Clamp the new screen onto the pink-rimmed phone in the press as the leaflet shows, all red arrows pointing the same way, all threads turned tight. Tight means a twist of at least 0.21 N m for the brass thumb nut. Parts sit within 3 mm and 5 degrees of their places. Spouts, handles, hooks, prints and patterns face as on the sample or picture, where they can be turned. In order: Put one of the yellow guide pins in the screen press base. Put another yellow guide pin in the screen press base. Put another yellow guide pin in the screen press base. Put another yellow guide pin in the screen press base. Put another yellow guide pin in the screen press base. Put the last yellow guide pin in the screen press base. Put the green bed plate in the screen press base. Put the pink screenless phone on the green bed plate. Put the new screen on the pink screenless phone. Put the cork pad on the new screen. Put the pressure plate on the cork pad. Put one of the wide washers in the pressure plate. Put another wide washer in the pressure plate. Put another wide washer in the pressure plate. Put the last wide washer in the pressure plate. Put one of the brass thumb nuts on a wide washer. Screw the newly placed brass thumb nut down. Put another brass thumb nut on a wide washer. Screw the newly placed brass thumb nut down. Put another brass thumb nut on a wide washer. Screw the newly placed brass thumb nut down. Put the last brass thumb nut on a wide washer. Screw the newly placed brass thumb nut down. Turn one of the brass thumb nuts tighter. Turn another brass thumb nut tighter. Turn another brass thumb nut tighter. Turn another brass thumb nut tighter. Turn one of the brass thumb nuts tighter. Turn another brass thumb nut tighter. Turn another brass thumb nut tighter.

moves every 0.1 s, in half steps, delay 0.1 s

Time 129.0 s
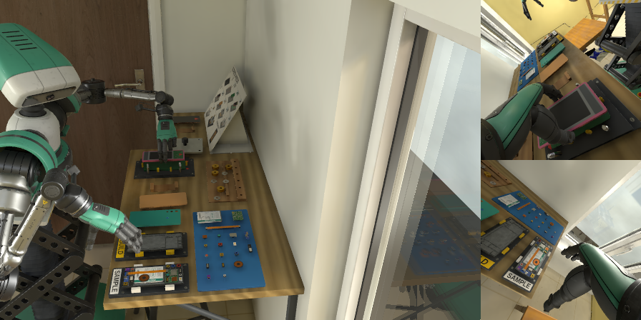C529 R430683467500600499599500514096t515488623i521606624m504606625r487607622l472604602e356701453 L431713638500600500487500599072t515497624i524411625m507410625r490457556l478458551e353666691

L500516500
L498504500
hold
hold
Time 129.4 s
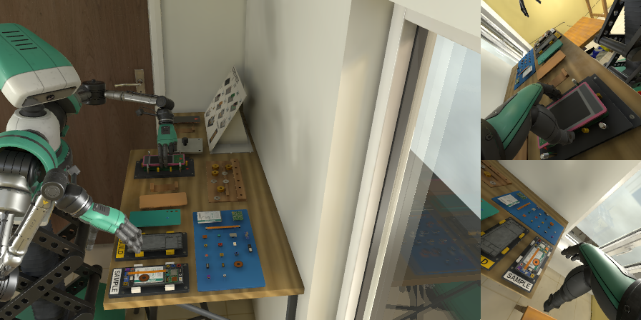C529 R430683467500600499599500514096t515488623i521606624m504606625r487607622l472604602e356701453 L431716638500600500487500599072t515497624i524411625m507410625r490457556l478458551e353668691

hold
hold
L500498500
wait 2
L502500500500500498500
L502504500
hold
L500504500
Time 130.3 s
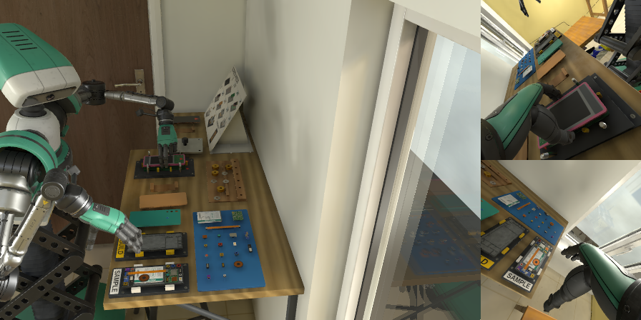C529 R430683467500600499599500514096t515488623i521606624m504606625r487607622l472604602e356701453 L432717638500600500487500599072t515497624i524411625m507410625r490457556l478458551e353668691

L500504500
L500506500
L500510500
L500512500
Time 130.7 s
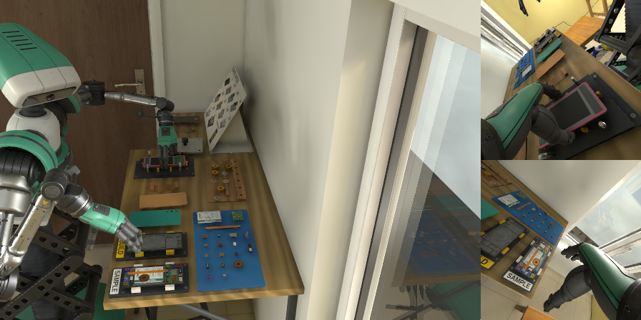C529 R430683467500600499599500514096t515488623i521606624m504606625r487607622l472604602e356701453 L432718638501600500487500599072t515497624i524411625m507410625r490457556l478458551e353668691

L500512500
L500510500
hold
hold
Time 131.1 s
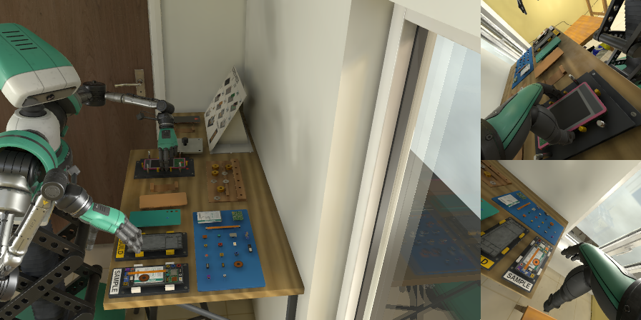C529 R430683467500600499599500514096t515488623i521606624m504606625r487607622l472604602e356701453 L432721638500600500487500599072t515497624i524411625m507410625r490457556l478458551e353669690

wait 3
Lt500494500i500503500m500502500
Lt501500500i500501500m500501500
L500500500t500501500i500499500m500499500
Lt500501500i500498500m500498500
Lt500502500i500497500m500497500
Lt500502500i500497500m500496500
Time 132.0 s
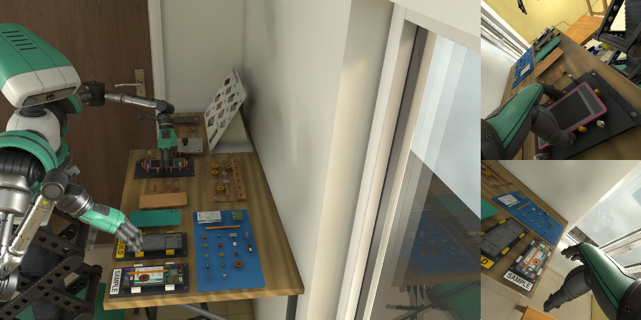C529 R430683467500600499599500514096t515488623i521606624m504606625r487607622l472604602e356701453 L432721638501600500487500599075t515500624i524409625m507409625r490457556l478458551e353669690

Lt500504500i500495500m500494500r500502504l500501502
Lt500502500m500494500r500501503l501502505
Lm499495500r500502507l500501504
Lr500500504
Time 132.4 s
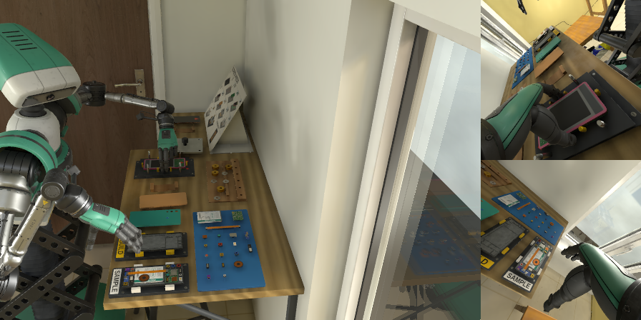C529 R430683467500600499599500514096t515488623i521606624m504606625r487607622l472604602e356701453 L432721638501600500487500599084t515503624i524404625m507403625r490458559l478460554e353669690

Lm499500500r500500504l500500502
Lm500502500r500500502
L500498500r500500502
Lr500500502l501500502
L500486500r500500502
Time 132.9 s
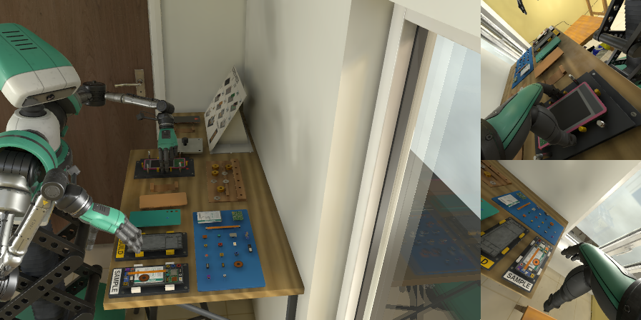C529 R430683467500600499599500514096t515488623i521606624m504606625r487607622l472604602e356701453 L432721638501600500487500599084t515503624i524404625m506403625r490459564l478460557e353669690

L498468500
L498452502500496500500m500501500r500501501l500501501
L500444504500486500500
L502446510500474500500
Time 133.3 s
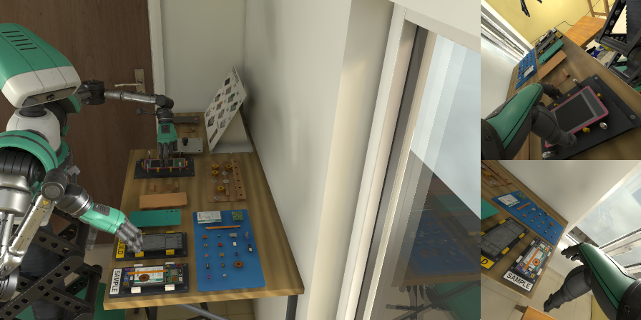C529 R430683467500600499599500514096t515488623i521606624m504606625r487607622l472604602e356701453 L432714639501600500485500599084t515503624i524404625m506404625r490459566l478461559e353667691

L499454524498466500500
L500464538498462500500
L500476546500460500500
L502484550500460500500
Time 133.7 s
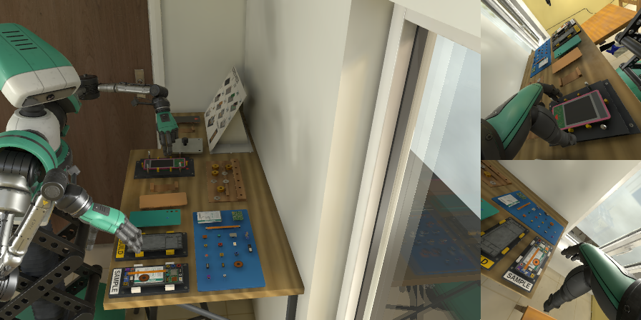C529 R430683467500600499599500514096t515488623i521606624m504606625r487607622l472604602e356701453 L432705644501600500461500592084t515503624i524404625m506404625r490460566l478461559e346662692

L502490552500462500500
L502492552500462500500
L502496552500460500500
L502498552500460500500
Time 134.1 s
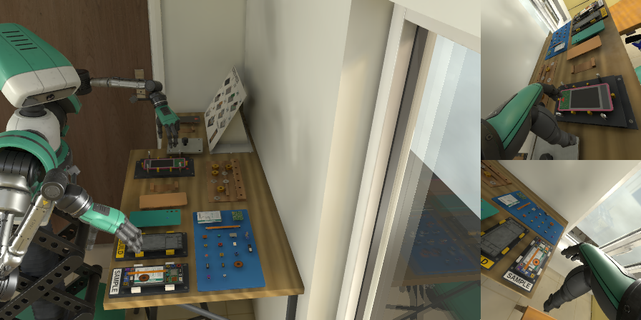C529 R430683467500600499599500514096t515488623i521606624m504606625r487607622l472604602e356701453 L433703655501600500436500577084t515503624i524404625m506404625r490460566l478461559e338657693

L500500552500462500500
L500498552500462500500
L502498554500460500500
L502498552500460500500
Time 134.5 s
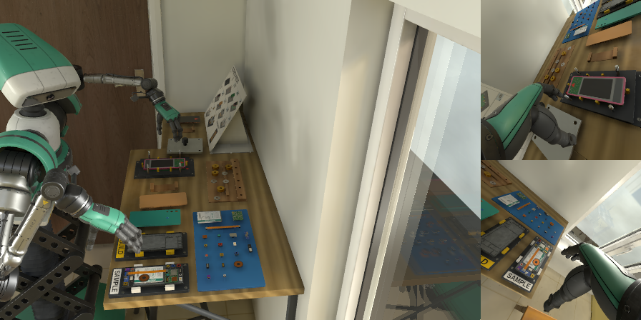C529 R430683467500600499599500514096t515488623i521606624m504606625r487607622l472604602e356701453 L433703666500600500417500556084t515503624i524404625m506404625r490460566l478461559e331653693

L502500552500462500500
L502500552500462500500
L502498554500460500500e484496497
L502498552502460500500
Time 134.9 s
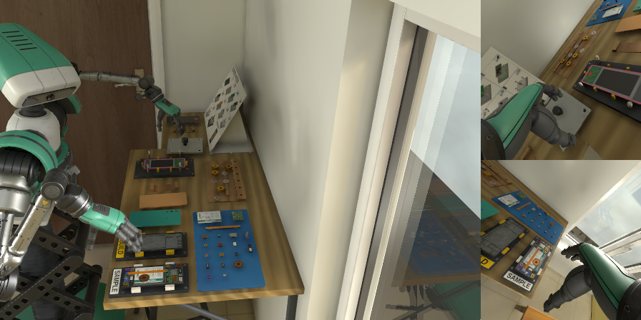C529 R430683467500600499599500514096t515488623i521606624m504606625r487607622l472604602e356701453 L433703677500600499405500530084t515503624i524404625m506404625r490460566l478461559e327650692

L502498552502462500500
L502500552500462500500
L502500552500460500500
L500500552500460500500
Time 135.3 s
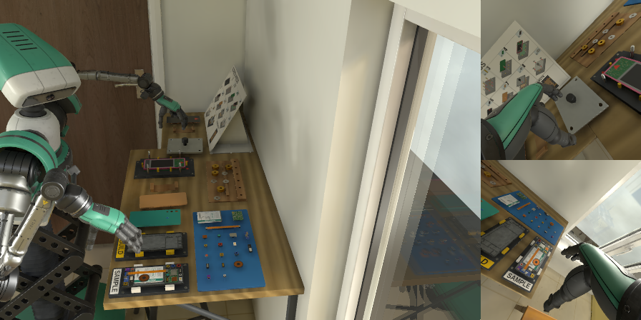C529 R430683467500600499599500514096t515488623i521606624m504606625r487607622l472604602e357702453 L434703688500600500400500502084t515503624i524404625m506404625r490460566l478461559e325649691

L500498552500460500500
L502498552500462500500
L502500552500462500500
L502500552500460500500
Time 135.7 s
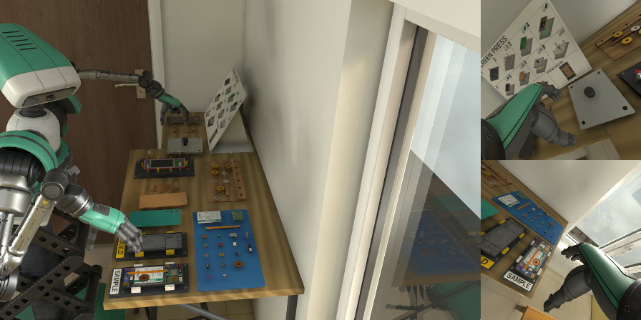C529 R430683467500600499599500514096t515488623i521606624m504606625r487607622l472604602e357702453 L434703699500600499404500473084t515503624i524404625m506404625r490460566l478461559e325649691

L502500552502460500500
L502498552502462500500
L502498552500462500500
L502498552500460500500
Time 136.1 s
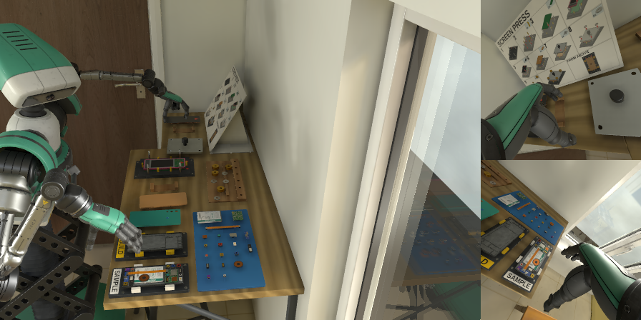C529 R430683467500600499599500514096t515488623i521606624m504606625r487607622l472604602e357702453 L435703710500600500415500447084t515503624i524404625m506404625r490460566l478461559e328650692

L502500552500460500500
L502500554500460500500
L502500554500460500500
L502500552502462500500
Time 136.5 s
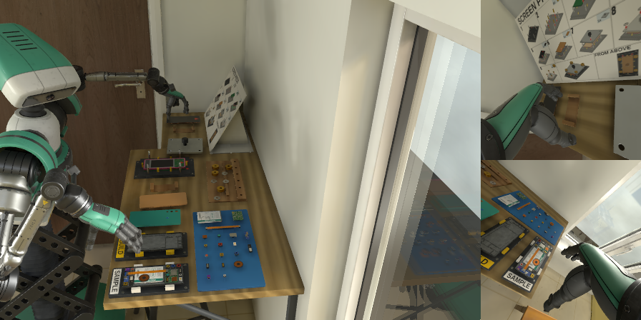C529 R430683467500600499599500514096t515488623i521606624m504606625r487607622l472604602e357702453 L435703722500600499434499425084t515503624i524404625m506404625r490460566l478461559e332653693

L502500552502462500500
L502500552500460500500
L502500552500460500500
L500502552500460500500
